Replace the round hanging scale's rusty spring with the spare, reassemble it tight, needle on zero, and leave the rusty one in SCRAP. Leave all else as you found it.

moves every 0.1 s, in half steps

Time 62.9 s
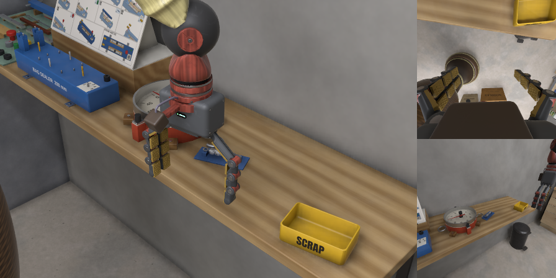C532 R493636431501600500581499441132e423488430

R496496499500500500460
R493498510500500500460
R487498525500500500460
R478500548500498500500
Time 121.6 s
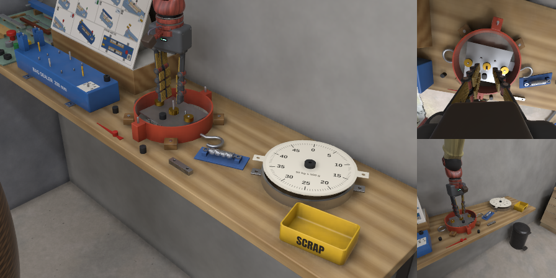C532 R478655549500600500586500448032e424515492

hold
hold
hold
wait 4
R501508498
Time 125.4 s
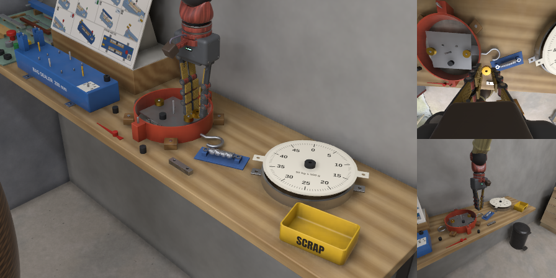C532 R495649519500600500576501434023e431508475

R558496399498522499500
R557496398498520499500
R556496400498520499500
R556498400498520499500
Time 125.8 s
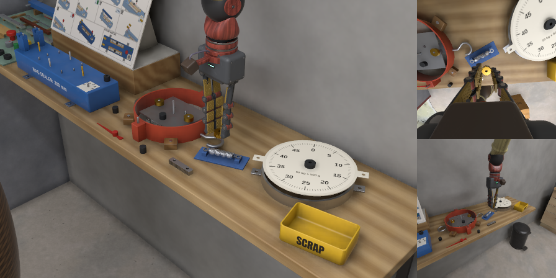C532 R507649498499600500565501424023e437509464

R554500401498522499500
R551518406498522499500
R545538414498520499500
R534560438498516499500
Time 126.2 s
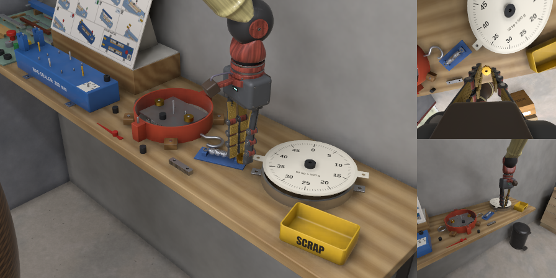C532 R519653478499600500553500415023e445513455

R520570461500512497500
R507566483500506497500
R499550494
R494532501
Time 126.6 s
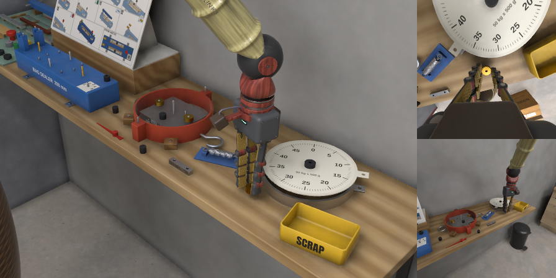C532 R522667473500600500548500412023e451522453

R496520502
R497508500
hold
hold
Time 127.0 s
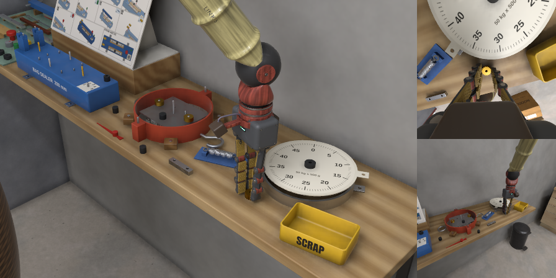C532 R522669473500600500548500412023e452523454

R496498499500500500510
R496498499500500500508
hold
hold
hold
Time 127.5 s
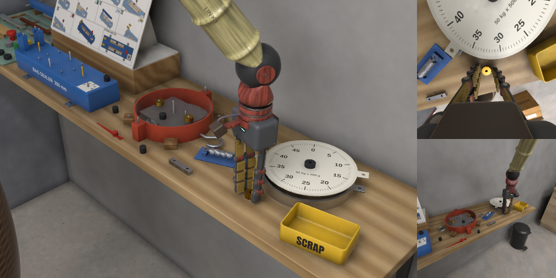C532 R522670473500600500548500412031e452524454

R498496499
hold
hold
R497496500
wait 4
R496496499
R494496501
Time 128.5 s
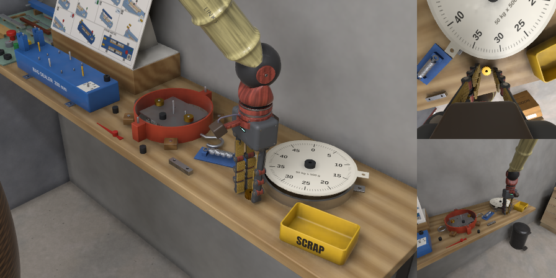C532 R521670473500600500548500412031e452524454

hold
hold
hold
R498478499
R497458500500504500500
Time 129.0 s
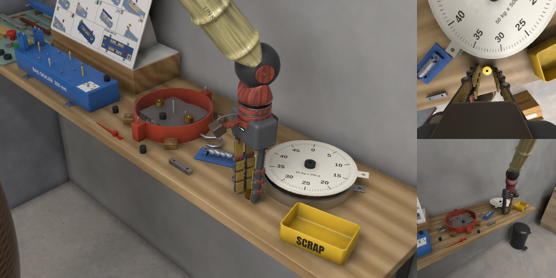C532 R521669473500600500548500412031e452523454

R493430510500524500500
R483416525500548500500
R474420548500574500500
R463442567499594502500
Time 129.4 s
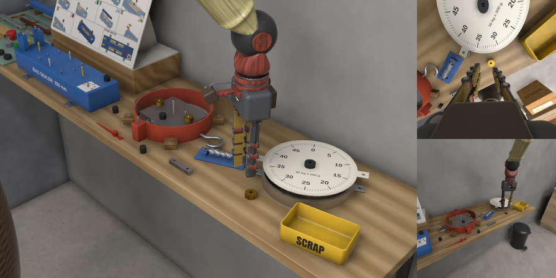C532 R519654478500600500519500402031e445513455

R457468579499604502500
R455486586500608500500
R453494584500608500500
R453494584500608500500
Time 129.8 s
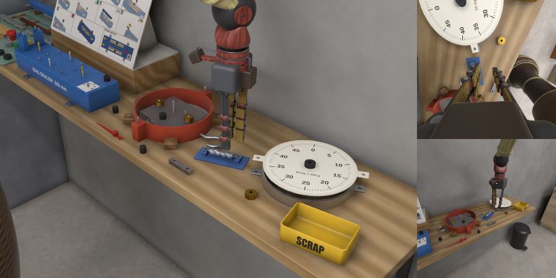C532 R510650495500600500447500415031e439510463

R452496586500608500500
R452498586500608500500
R452498586500606500500
R454496587501606498500
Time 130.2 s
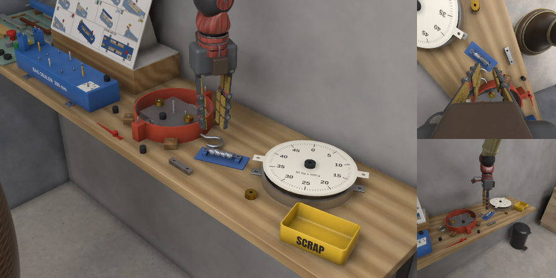C532 R501650513500600499403500475031e434510472

R454496587501608498500
R453496584501604498500
R455498578500584500500
R460502567502560501500
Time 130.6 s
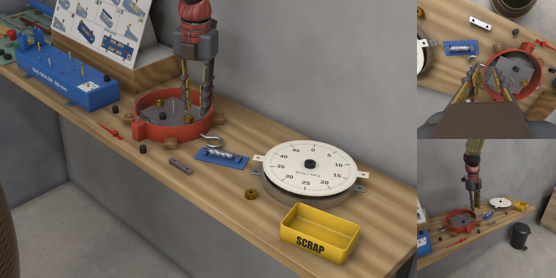C532 R492650531500600499410501543031e430512481

R472506551502534501500
R483510532503516500500
R491514513
R494518501
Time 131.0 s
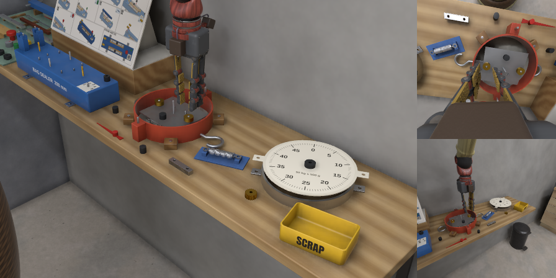C532 R488653539500600500418500557031e428514486

R498512499500500500500
hold
hold
hold
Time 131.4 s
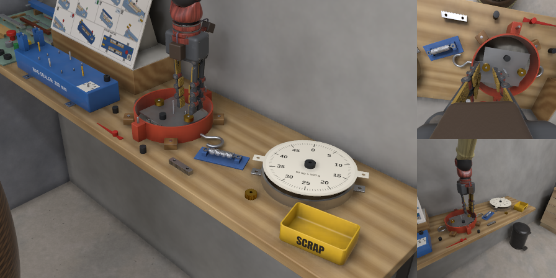C532 R488655539500600500418500557031e429515486

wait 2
R500496497
hold
R500496497
hold
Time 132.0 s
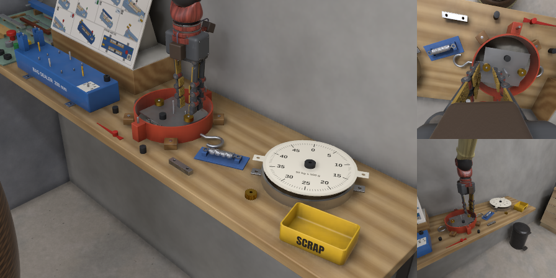C532 R488655539500600500418500557031e429515486

hold
hold
R498508499
R498522499
R498528499
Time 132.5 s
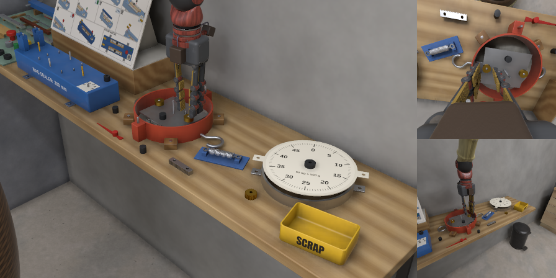C532 R488658539500600500418500557031e430517487

R498526499
R497520498
R497514498
hold
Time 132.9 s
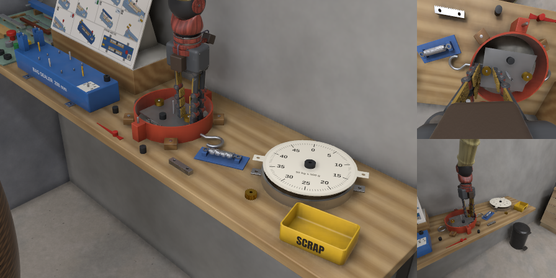C532 R488663539500600500418500557031e431520488

R497500498
R497498498500500500482
hold
hold
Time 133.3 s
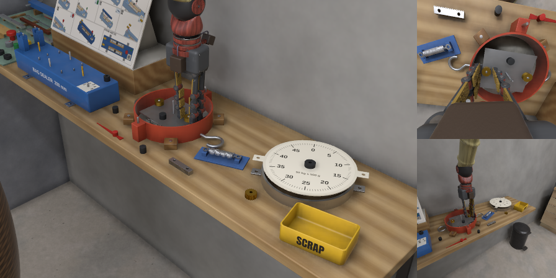C532 R488663539500600500418500557031e431520488

hold
hold
hold
R500496497
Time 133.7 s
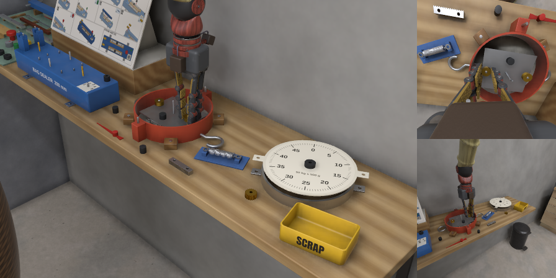C532 R488663539500600500418500557022e431520488

hold
hold
hold
R500496497500484500500
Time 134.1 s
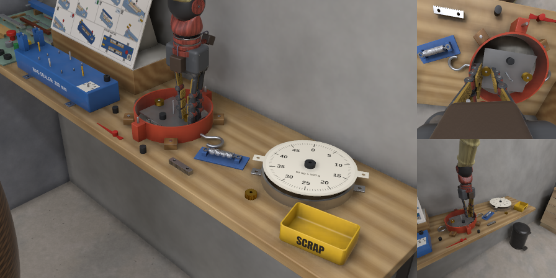C532 R488663539500600500418500557022e431520488

R500496497500464500500
R500496497500430500500
R500496497502402501500
R500496497502388501500
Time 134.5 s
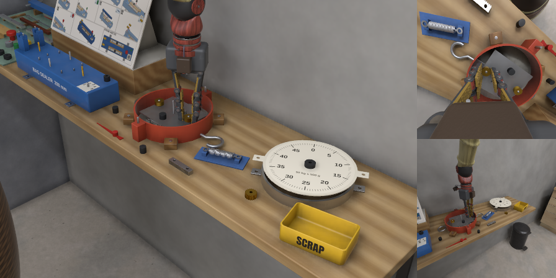C532 R488663539500600500400500507022e431520488

R500496497502386501500
R500496497502386501500
R498496499502386501500
R498496499500386500500
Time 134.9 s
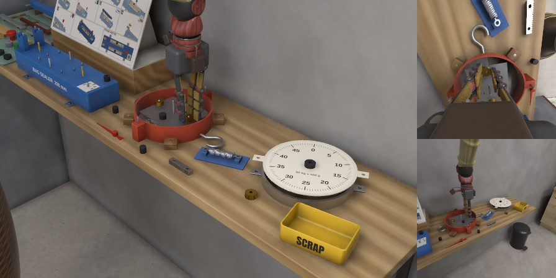C532 R488663539500600500426500433022e431520488

R498496499500386500500
R498496499500386500500
R498496499500386500500
R498496499502386501500
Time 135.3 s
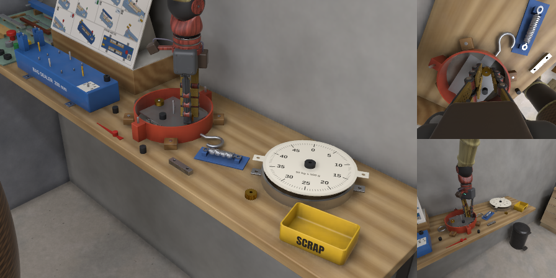C532 R488663539500600500497500400022e431520488

R498496499500386503500
R498496499500386500500
R498496499500386500500
R497496498502386501500
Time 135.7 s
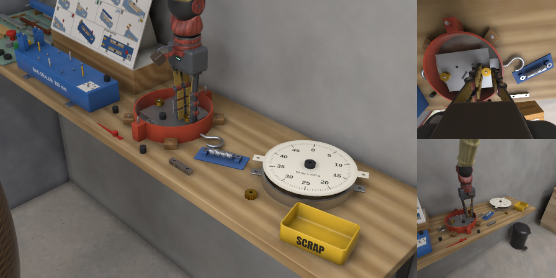C532 R488663539500600500570500429022e431520488

R497496498502386501500
R497496498502386501500
R497496498500386500500
R497496498499386502500
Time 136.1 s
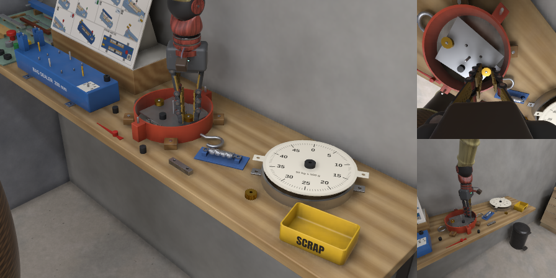C532 R488663539501600500600499502022e431520488

R497498498499386502500
R497498498500386500500
R498498496502386501500
R498498496500386503500
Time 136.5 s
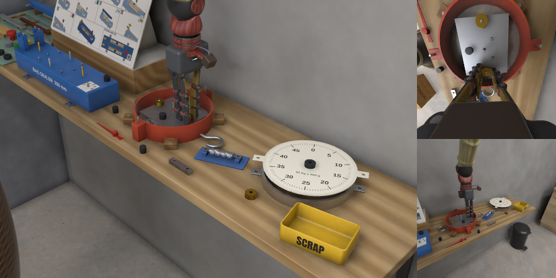C532 R488663539500600501568499574022e431520488

R498498496499386502500
R498498496500386500500
R498498496500386500510
R500498497500386500500
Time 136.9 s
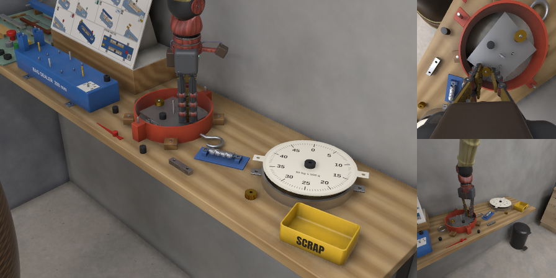C532 R488663539500600500494500600022e431520488

R500498497500394500500
R500498497500430500500
R500498497500480500500
R500496497500542500500
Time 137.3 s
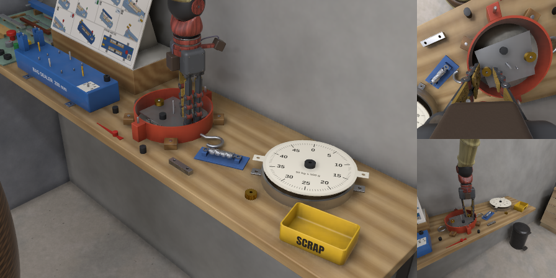C532 R488663539500600500459500591032e431520488

R498496499500588500500
R498496499500612500500
R498496499498616499500
R498496499498616499500
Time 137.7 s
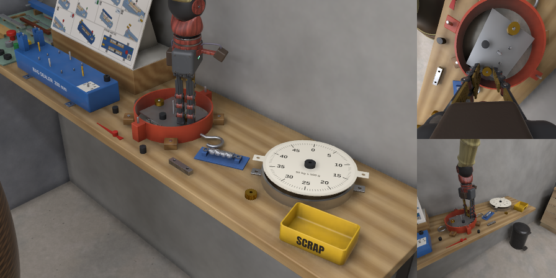C532 R488663538500600500534500594032e431520488

R499496502498616499500
R498496499501618498500
R498496499501618498500
R500496497500616500500
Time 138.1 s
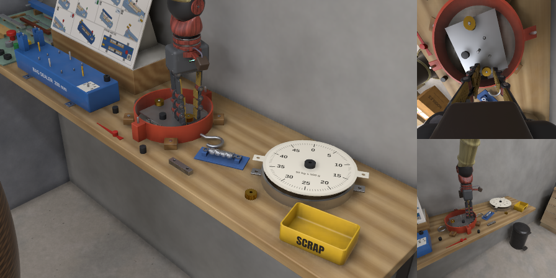C532 R488663539500600500592500538032e431520488

R498496499498616499500
R498498499498616499500
R498496499500616500500
R498496499500618500500
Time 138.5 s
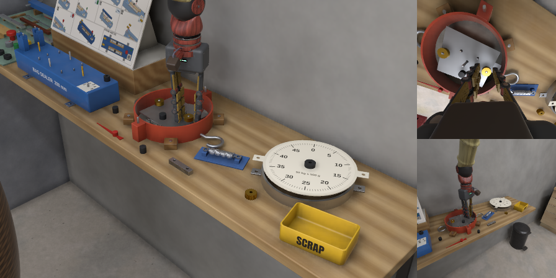C532 R488663539500600500591500458032e431520488

R498496499500618500500
R498496499500616500500
R498496499500616500500
R498496499498616499500
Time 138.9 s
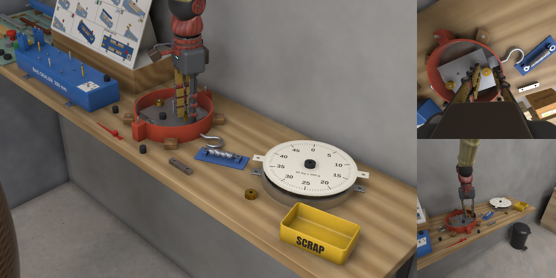C532 R488663539500600500530500405032e431520488

R498498499498616499500
R498496499500616500500
R498496499500618500500
R500496497498618499500
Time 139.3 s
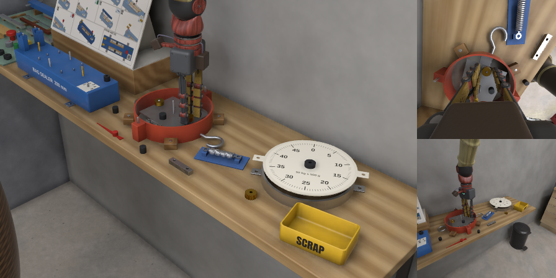C532 R488663539499600500450500413032e431520488

R497498498498616499500
R497496498501616498500
R498496499501616498500
R498496499498616499500
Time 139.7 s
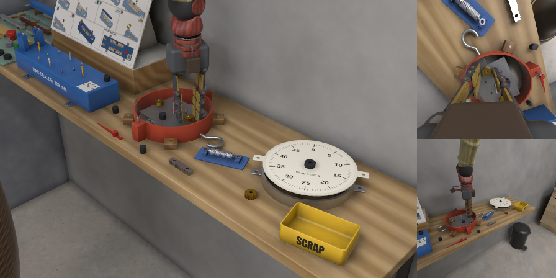C532 R488663539500600500403500478032e431520488

R498498499498616499486
R498496499500616500500
R498496499501610498500
R498496499500572500500
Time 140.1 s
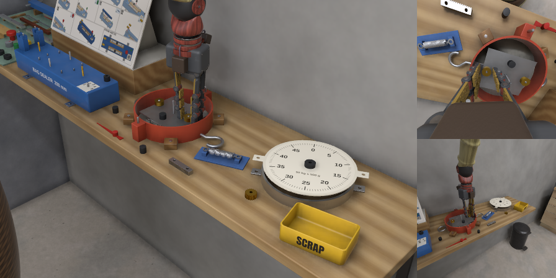C532 R488663539500600500415500553028e431520488

hold
R498496499500504500500
hold
hold
hold
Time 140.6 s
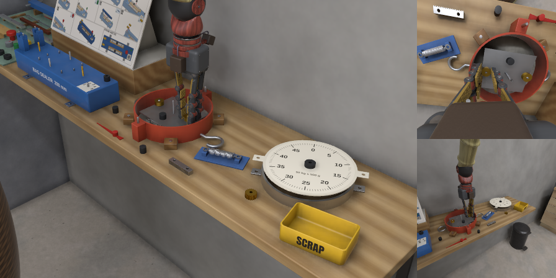C532 R488663539499600500418499557022e431520488

R501496498500454500500
R501496498501408498500
R501496498501384498500
R501496498500382500500
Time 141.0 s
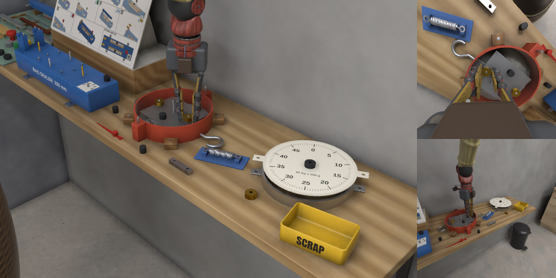C532 R488663539500600500400500500022e431520488

R500496500500382500500
R500496500502382501500
R500496500502382501500
R498496499502382501500
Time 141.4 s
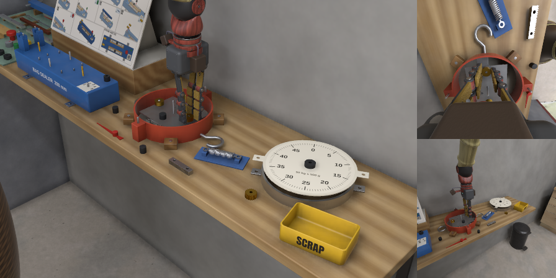C532 R488663538500600500433500426022e431520488

R498496499502382501500
R498496499502384501500
R498496499502384501500
R498496499500382500500
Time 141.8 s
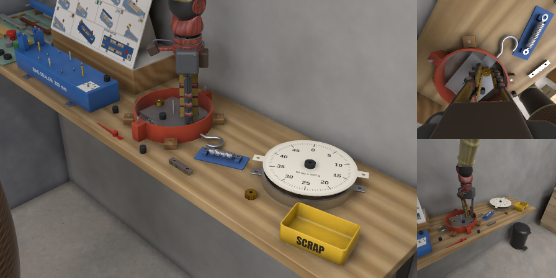C532 R488663539500600500509500400022e431520488

R498496499502382501500
R497496498502384501500
R497496498502384501500
R497496498500384500500
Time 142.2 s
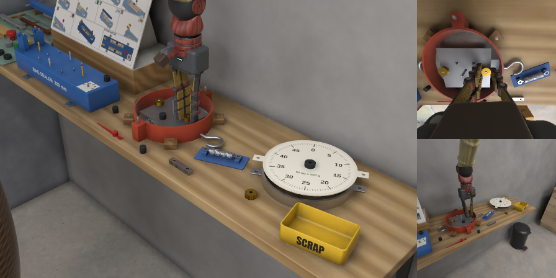C532 R488663539500600500579500439022e431520488

R497496498500384500500
R497496498500382500500
R497496498500382500500
R497496498499384502500
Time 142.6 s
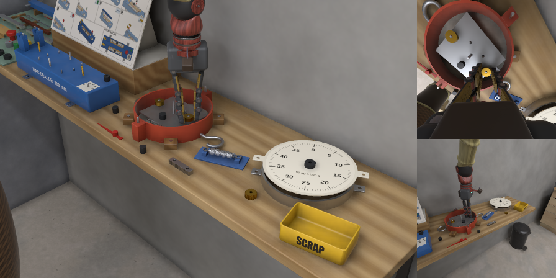C532 R488663539501600500598499518022e431520488

R498496496499384502500
R498496496502382501500
R498496496502382501500
R498496496500384500500
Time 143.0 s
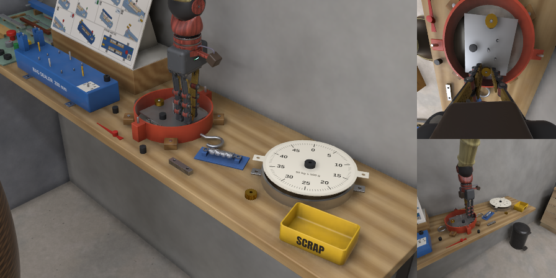C532 R488663539500600501554500584022e431520488

R498494496500384500500
R498494496500384500510
R498494496500382500509
R500494497500390500500
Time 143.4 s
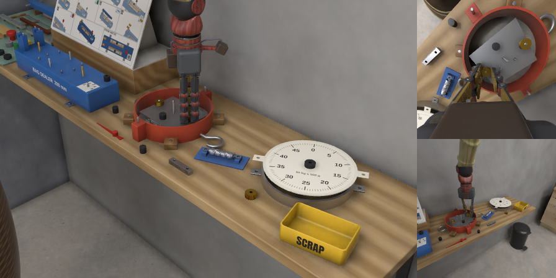C532 R488663539500600500474500597023e431520488

R500494497500430500500
R500496497500480500500
R498498499500540500500
R498498499500588500500
